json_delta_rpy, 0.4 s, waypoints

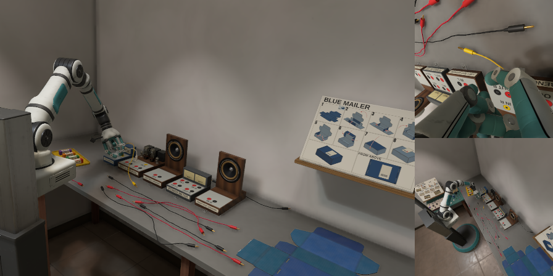R 614 7 138, -12 -53 -84, 99 1 -14, 26, tips 0 23 110, 16 -5 146, -16 -18 82, -10 13 147, -16 -5 147. Base. Camera -771 -934 787, 91 29 -30, 33 -94 9

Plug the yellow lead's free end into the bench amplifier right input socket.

{"arm": {"position": {"x": -14.1, "y": -50.9, "z": -39.2}, "rotation": {"roll": -1.2, "pitch": 18.3, "yaw": 18.2}, "thumb": {"thumb_x": 0.0, "thumb_y": 5.0, "thumb_z": -10.0}, "index": {"index_x": -0.4, "index_y": -0.1, "index_z": 0.1}, "middle": {"middle_x": 3.6, "middle_y": 1.6, "middle_z": 11.0}, "ring": {"ring_x": 0.0, "ring_y": -0.2, "ring_z": 0.0}, "little": {"little_x": 0.2, "little_y": 0.1, "little_z": -0.1}}}
